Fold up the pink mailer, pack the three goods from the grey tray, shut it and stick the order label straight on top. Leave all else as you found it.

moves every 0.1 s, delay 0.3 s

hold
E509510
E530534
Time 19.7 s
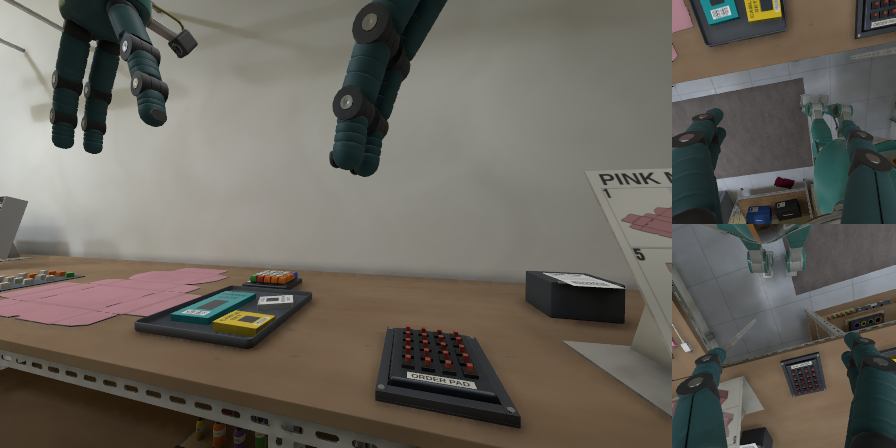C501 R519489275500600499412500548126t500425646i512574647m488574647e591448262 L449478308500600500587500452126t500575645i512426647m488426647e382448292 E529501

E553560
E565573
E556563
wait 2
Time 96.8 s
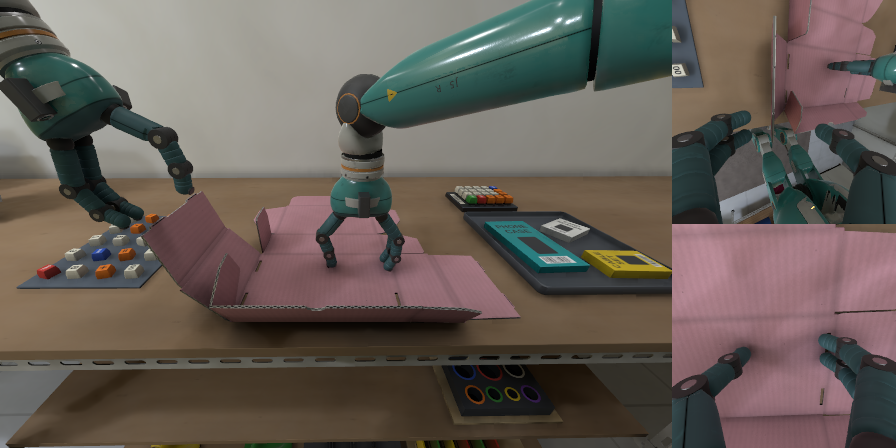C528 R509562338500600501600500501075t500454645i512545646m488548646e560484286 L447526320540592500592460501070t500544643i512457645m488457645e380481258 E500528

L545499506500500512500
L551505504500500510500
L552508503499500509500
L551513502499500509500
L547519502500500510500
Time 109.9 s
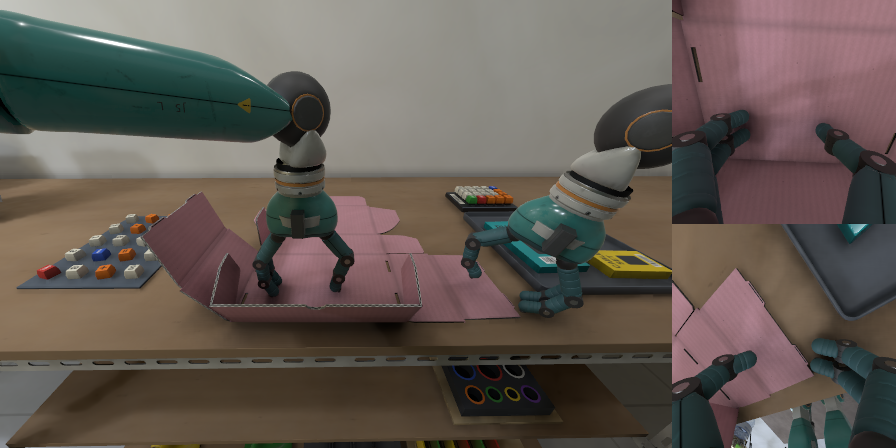C528 R559563322478596516579527445055t500463635i512536635m488535635e619481261 L488562324498600501600502501073t500544645i512454646m488454646e429492283 E500528

R493502501
R492502501
R501501501m500495499 L498515500
Rm500493499
Rm500493499
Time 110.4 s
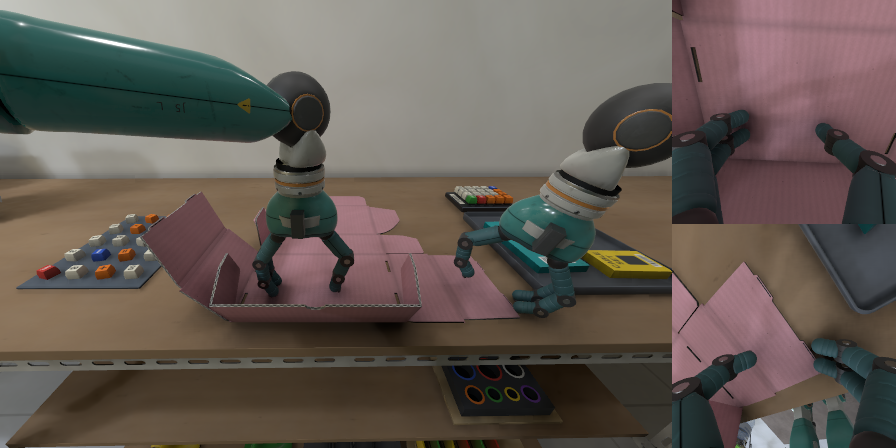C528 R557563322478596516579527445057t500463635i512536635m488539636e618482262 L488562324498600501600502501073t500544645i512454646m488454646e428492283 E500528

R499501502500500500500
hold
Rm500494499
hold
R497501501
Rm500493499 L497516500
R496499502
R496496502
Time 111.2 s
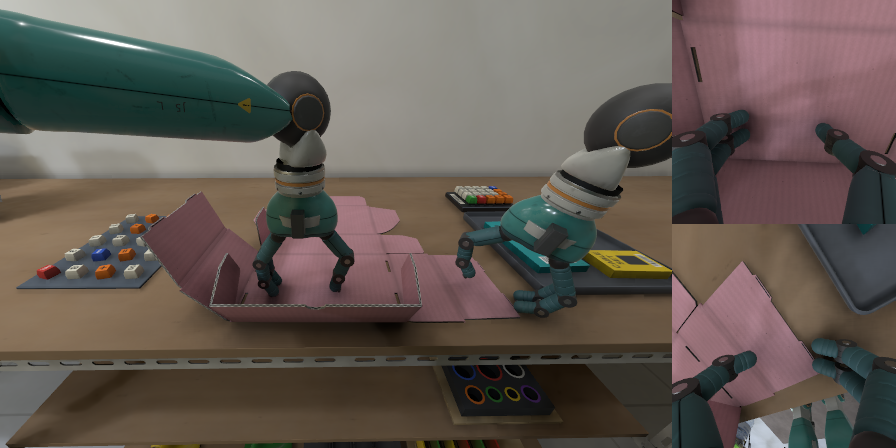C528 R557563322478596515580527446056t500463635i512536635m488537635e618482262 L488562324498600501600502501073t500544645i512454646m488454646e429492283 E500528

R496494502m500492499
R496492502
R495489502m500491499
R492486502
R490485502
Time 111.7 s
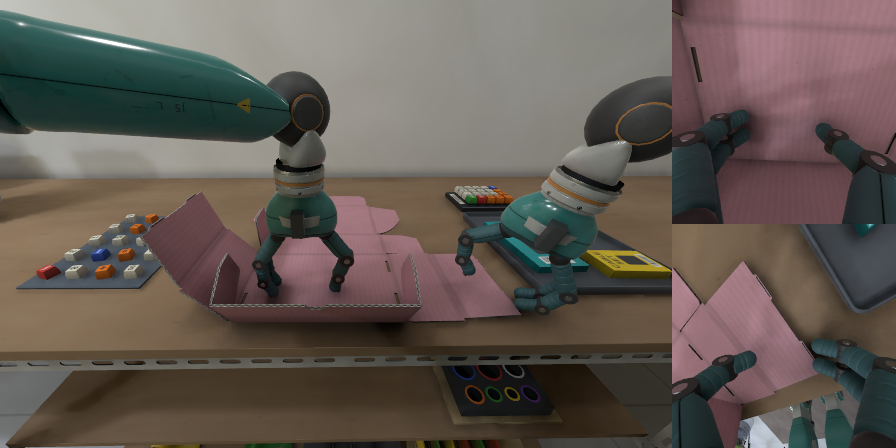C528 R557561322478596515580527446056t500463635i512536635m488538636e618481262 L488562324498600501600502501073t500544645i512454646m488454646e428492283 E500528

R487485502m500489498
R485486502
R483487502
R481489502m500488497
R483493502m500488498
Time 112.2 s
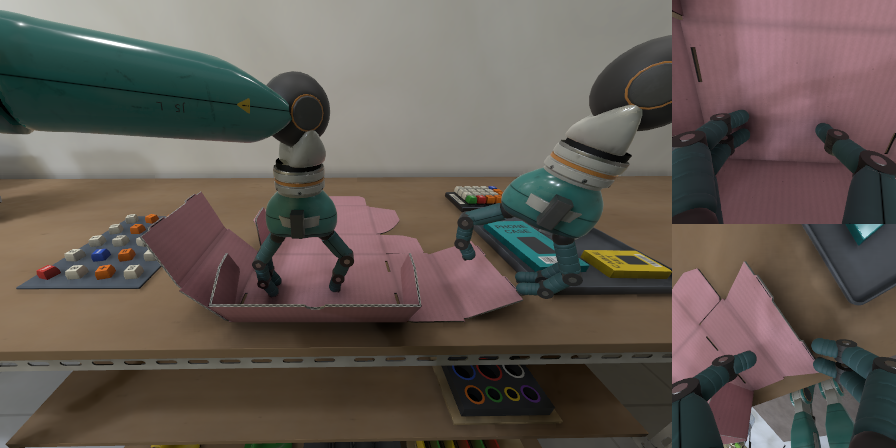C528 R555554322479596515580526446057t500463635i512536635m488538636e618478263 L488562324498600501600502501073t500544645i512454646m488454646e428492283 E500528

hold
hold
hold
R501498512m500495502
R505493524m500496502
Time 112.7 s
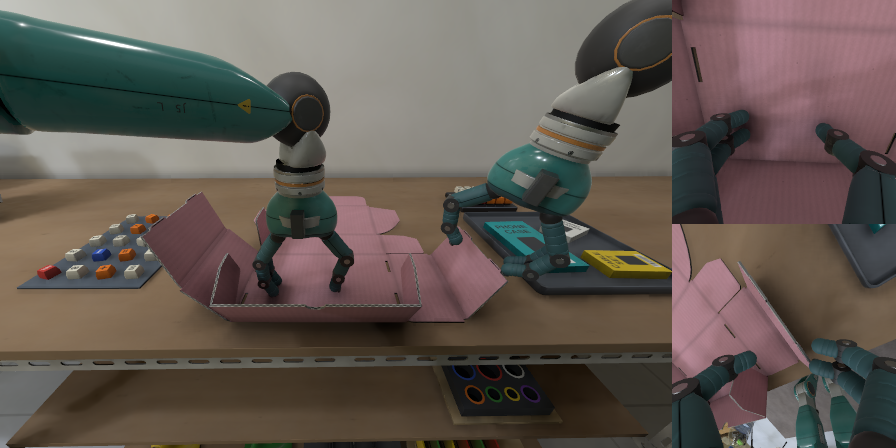C528 R549548322478597515580526446054t500463635i512536635m488533633e616476265 L488562324498600501600502501073t500544645i512454646m488454646e429492283 E500528

R505494539501501501500m500497502
R503499549m500499501
R502501554m500500501
R500504554m500501500
R491513548501501500500m500502500
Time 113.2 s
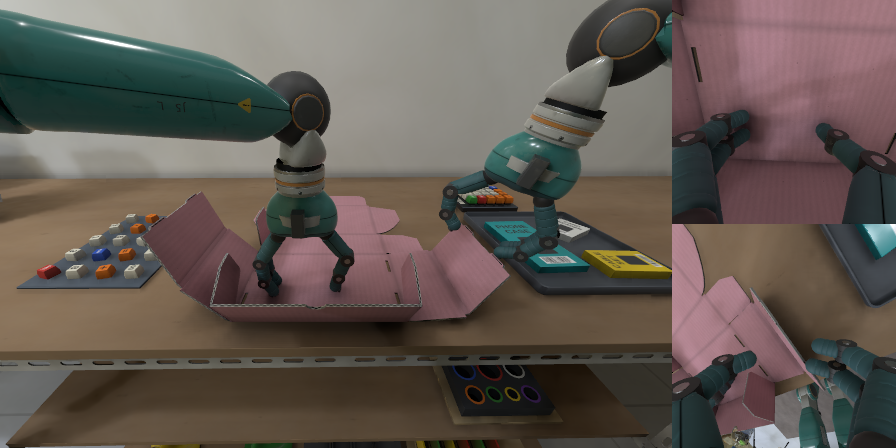C528 R550546328478596515580527446053t500463634i512536635m488530635e613476268 L488562324498600501600502501073t500544645i512454646m488454646e429492283 E500528

R480522541m500501499
R473529534501500500500m500500499
R472532527 L498516500
R482528516
R492523506m500501500
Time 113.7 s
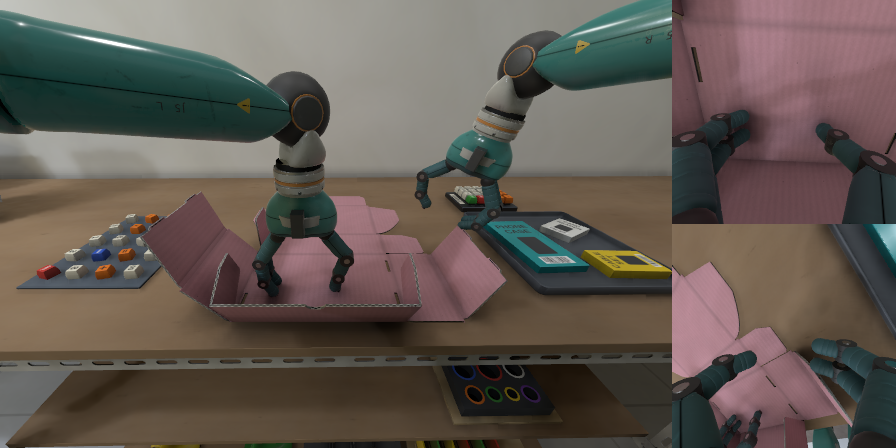C528 R547549356477596516579528445055t500463635i512536635m488535636e592482280 L488562324498600501600502501073t500544645i512454646m488454646e428492283 E500528

R500514502
hold
hold
hold
hold
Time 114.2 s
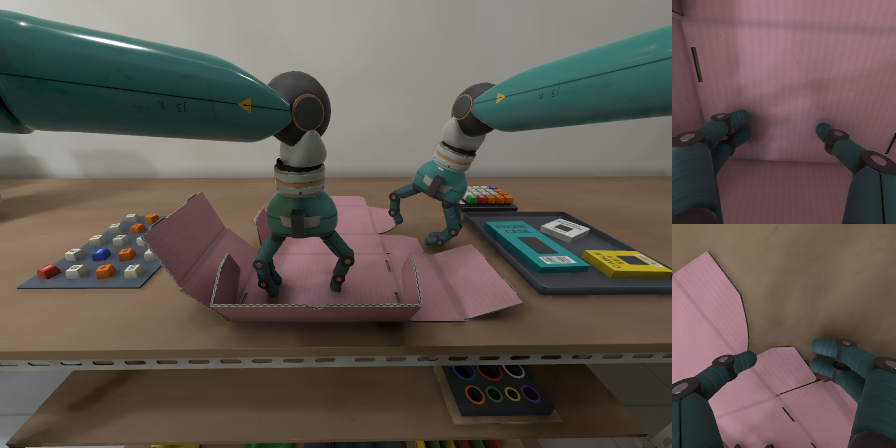C528 R539561363476596517579529446055t500463635i512536635m488535635e575489284 L488562324498600501600502501073t500544645i512454646m488454646e429492283 E500528

hold
R500504501
hold
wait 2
R501503502499500500500
R501505501
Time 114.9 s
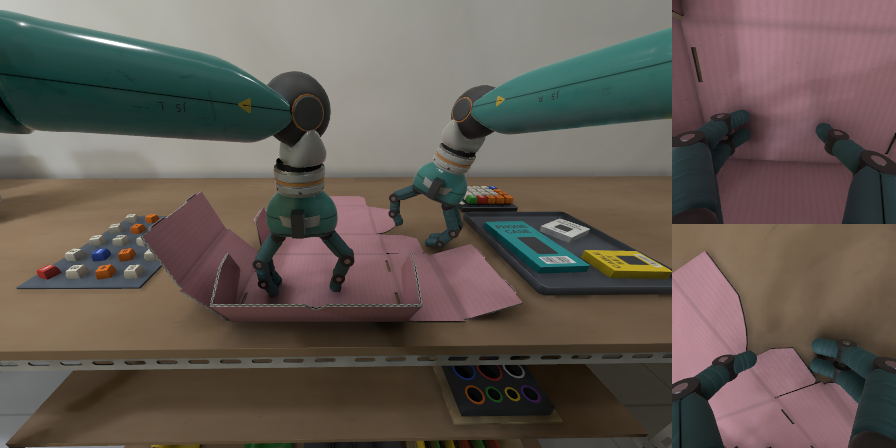C528 R539562363477596517579529445055t500463635i512536635m488535635e575489284 L488562324498600501600502501073t500544645i512454646m488454646e429492283 E500528

R500506501
R501507501
R500501502
Rm500502501
hold
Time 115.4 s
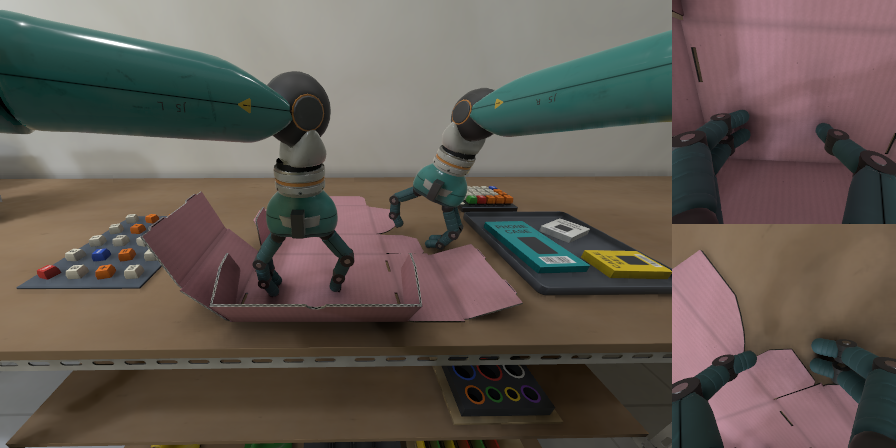C528 R539563363477596516579529445054t500463635i512535635m488534635e574490284 L488562324498600501600502501073t500544645i512454646m488454646e429492283 E500528

Rm500501500
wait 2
R499501502499500500500
R497501501
R495501501
R494502501
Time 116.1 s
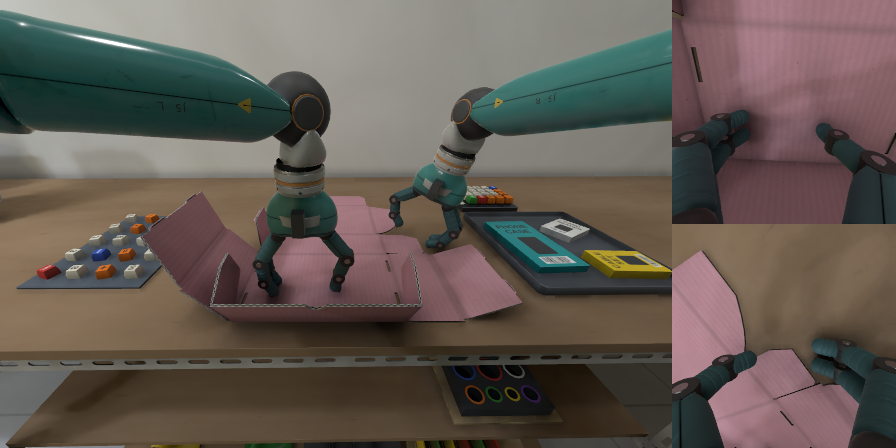C528 R539563363477596516579528445055t500463635i512536635m488536635e574490284 L488562324498600501600502501073t500544645i512454646m488454646e429492283 E500528

R494502502500499499500
R494502501
R494502501
R493502501499500500500m500499500
R492502501
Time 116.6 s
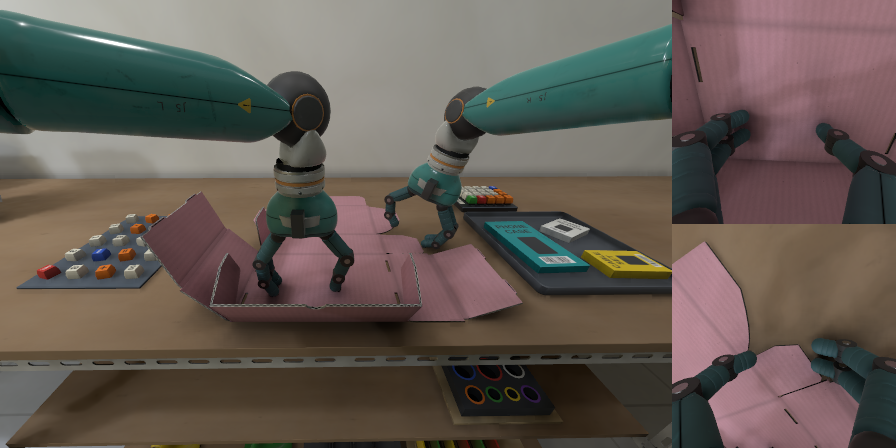C528 R537563362477596516579528446055t500463635i512536635m488536635e572490284 L488562324498600501600502501073t500544645i512454646m488454646e429492283 E500528

R500501502500500500500 L498515500
R501502501m500495499 L498515500500500499500
Rm500494499
hold
hold
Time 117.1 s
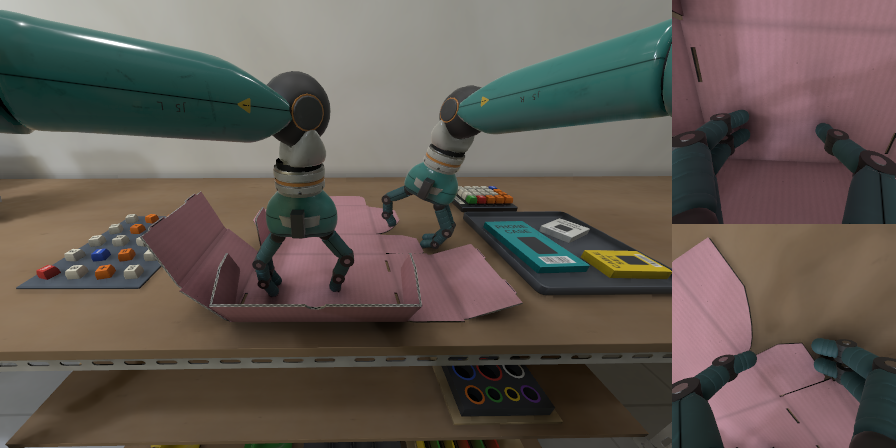C528 R536563362478596516580527446056t500463635i512536635m488538636e571489284 L488562324498600501600502501073t500544645i512454646m488454646e429492283 E500528

Rm500495500
hold
R499501501499500501500
R498499501m500494499
R498497501 L498516500
R497494501m500494499
R496492501
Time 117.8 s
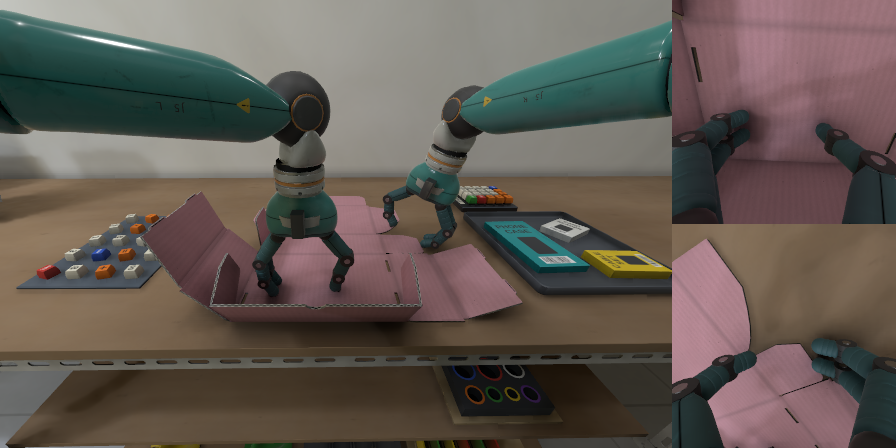C528 R536562362478596515580527446056t500463635i512536635m488537636e571489284 L488562324498600501600502501073t500544645i512454646m488454646e428492283 E500528

R495490501
R493488501
R490487502
R488486502m500493498
R485487501
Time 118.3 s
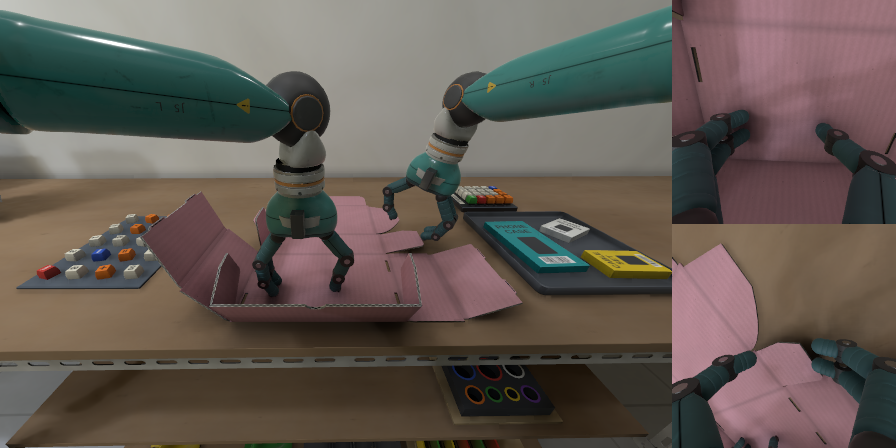C528 R536558362478596515580527446056t500463635i512536635m488537636e573487285 L488562324498600501600502501073t500544645i512454646m488454646e428492283 E500528

R484489501
R483492502m500493499
R486496502
Rm500494501
hold
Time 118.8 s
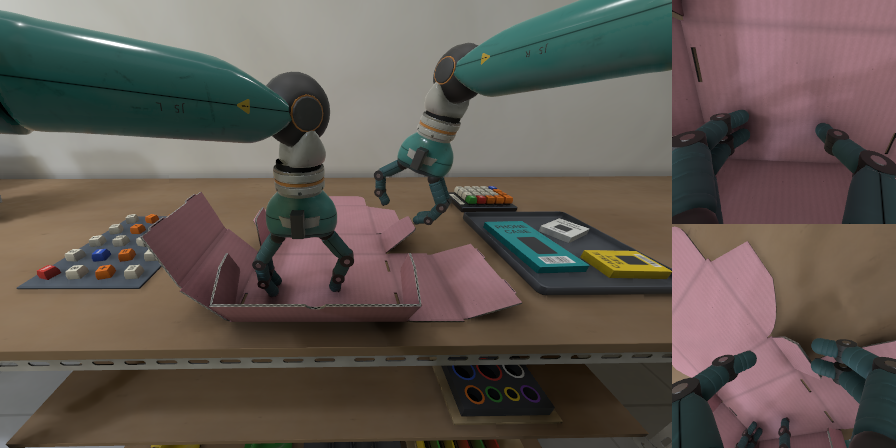C528 R531550362478596515580527446055t500463635i512536635m488535634e572483286 L488562324498600501600502501073t500544645i512454646m488454646e428492283 E500528

R497504503m500496502
Rm500497502
Rt500501499i500499499m500496500
R504506503502501502500t500503498i500499500m500499500
R516509504504502505500t500505498i500496499m500497499
R526516503504501506500t500509498i500493499m500495499
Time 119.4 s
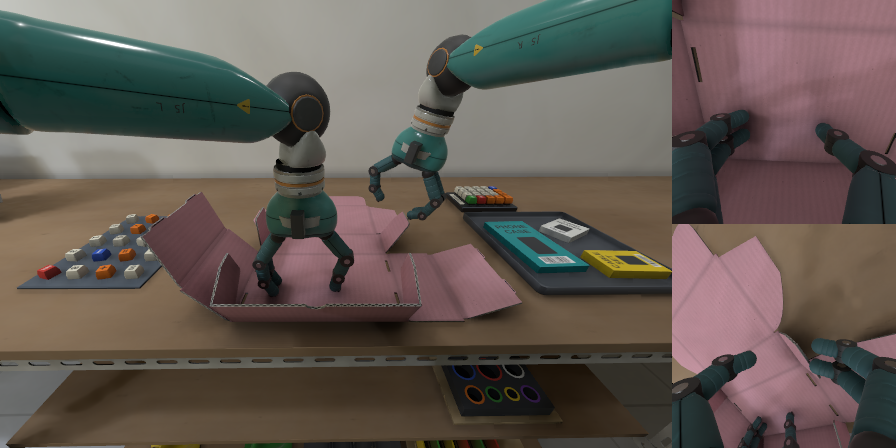C528 R528548362478596514580526446054t500463635i512536635m488534634e571482286 L488562324498600501600502501073t500544645i512454646m488454646e428492283 E500528

R528523502504500505500t500510497i500492498m500492498
R522529501503500504500i500494498m500494498
R514534501502500503500t500494499i500504498m500504499
R504527501m500506500
R493513501
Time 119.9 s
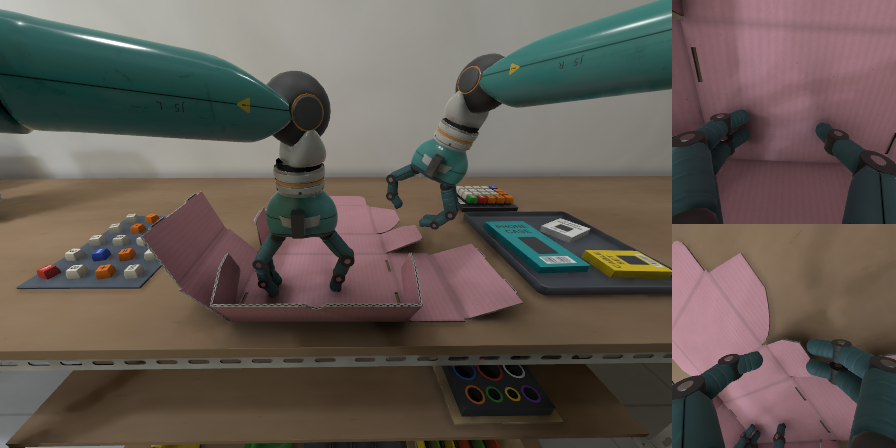C528 R537553363472594520577535447040t500472631i512529634m488529632e581486283 L488562324498600501600502501073t500544645i512454646m488454646e428492283 E500528

R484502502i500502500
R479500501
R479495502
R479488502
R479484502
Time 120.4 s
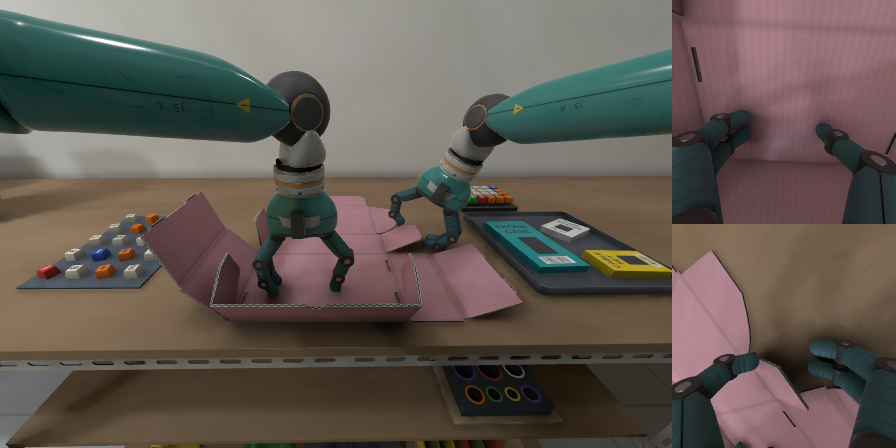C528 R537563363469592522576538447049t500466630i512533632m488532632e580491282 L488562324498600501600502501073t500544645i512454646m488454646e428492283 E500528

R479484502
R477487501
R473492501
R471499502
R472505502m500499500
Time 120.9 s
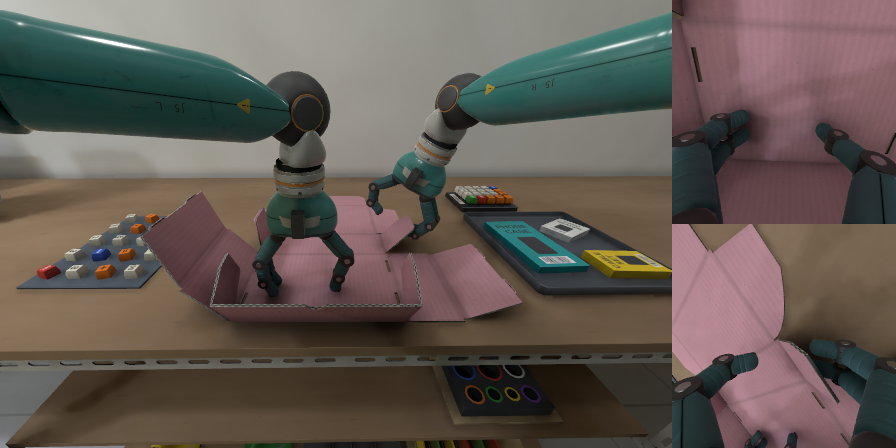C528 R526556363469593522576538447050t500466630i512533632m488533632e576488284 L488562324498600501600502501073t500544645i512454646m488454646e428492283 E500528

R475510502
R480513502
R484515501
R487516501
R492514502
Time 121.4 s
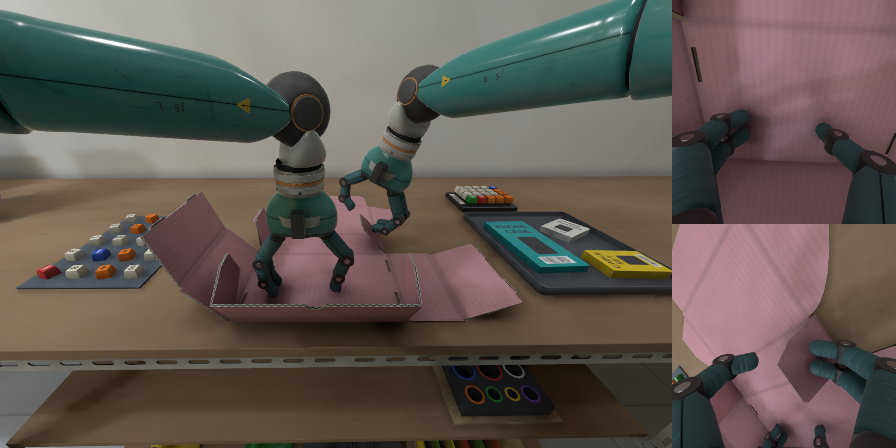C528 R512555363469593522576538447050t500466631i512533632m488534632e564487286 L488562324498600501600502501073t500544645i512454646m488454646e428492283 E500528

R496507502
hold
hold
R503500502m500500501
R512490501
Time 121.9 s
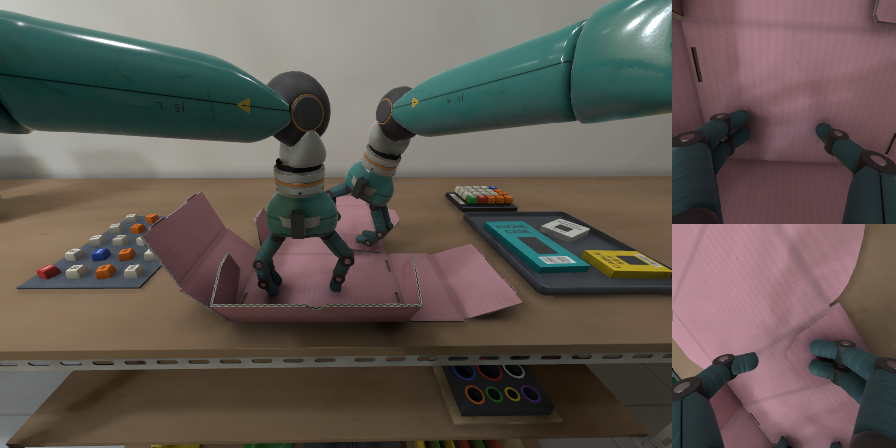C528 R506561362469593522576538447050t500466631i512533632m488533632e556490285 L488562324498600501600502501073t500544645i512454646m488454646e428492283 E500528

R523479501
R531477501497500497500
R534482502495500494500t500501499
R534484504496499494500t500503500i500498500m500498500
R531485504498497496500t500501499i500499499m500499498
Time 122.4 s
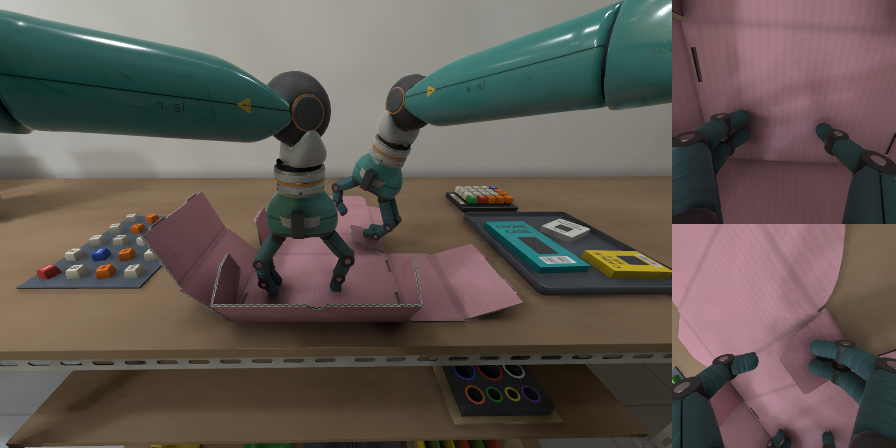C528 R511556362470593522576538447050t500466630i512533632m488532632e564487286 L488562324498600501600502501073t500544645i512454646m488454646e429492283 E500528

R518490505503493498500t500503500i500498499m500498499
R504495506508488500500t500505499i500495499m500496499
R495499507510485501500t500507498i500494498m500495499
R493499508510485501500t500498500i500501500m500501500
R493499509510485500500i500503500m500503499
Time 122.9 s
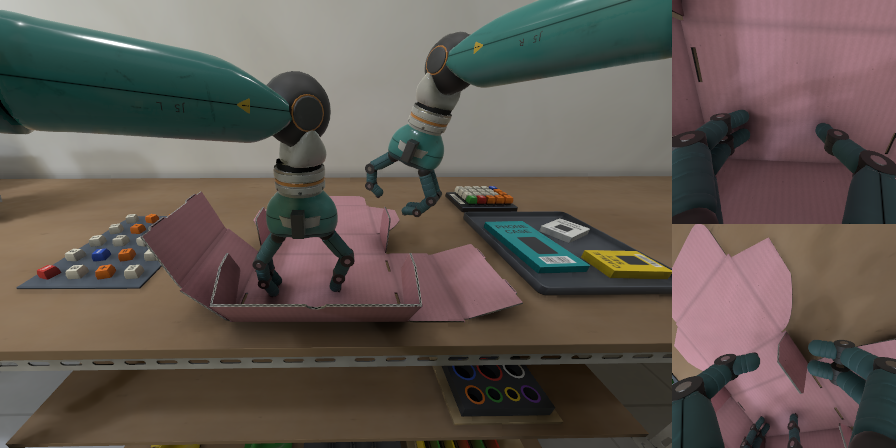C528 R527546363476595519582530451046t500468630i512532631m488531631e572481286 L488562324498600501600502501073t500544645i512454646m488454646e428492283 E500528

R492499509511485500500
R492499509511485501500m500502500
R493500508510485501500
R493502508510485501500
R493504507510486501500
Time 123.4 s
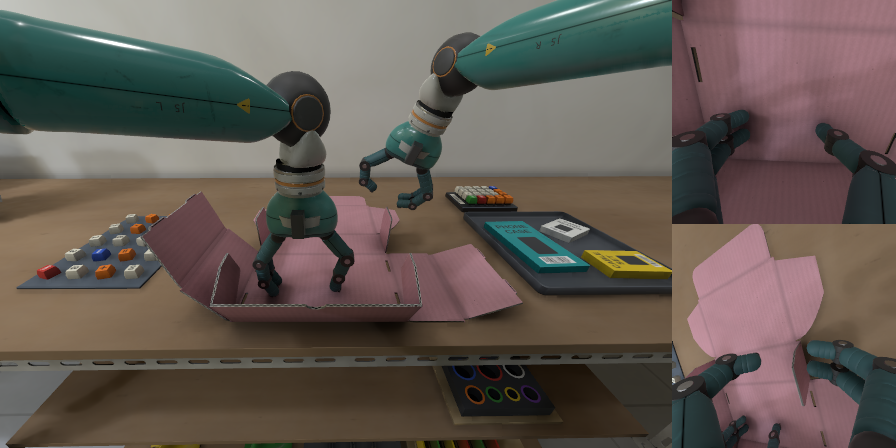C528 R523545367469590529591537482045t500468630i512531631m488531630e577482285 L488562324498600501600502501073t500544645i512454646m488454646e428492283 E500528

R491508509508488501500
R488514510505492500500
R485524508503496500500
R486527505
R492515495503500500500
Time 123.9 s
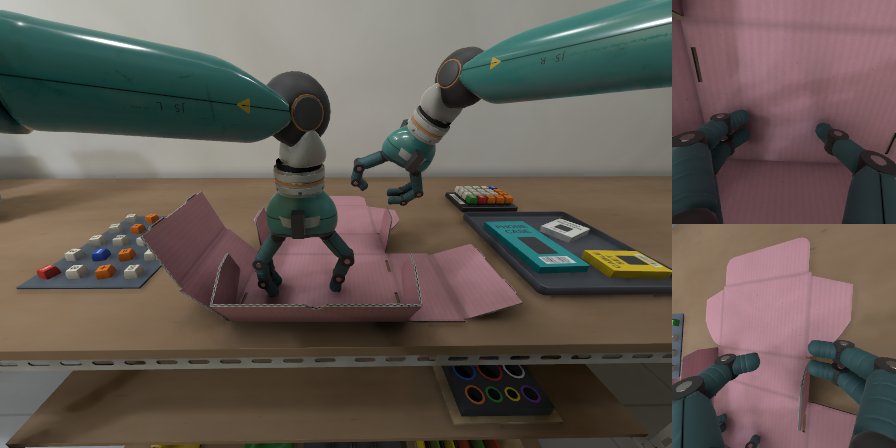C528 R519545371459583536591539513047t500468630i512531631m488532631e577486284 L488562324498600501600502501073t500544645i512454646m488454646e428492283 E500528

R497498483505500500500
R501488478507500500500
R500484479508500500500
R499485477508500500500
R498487474507500501500
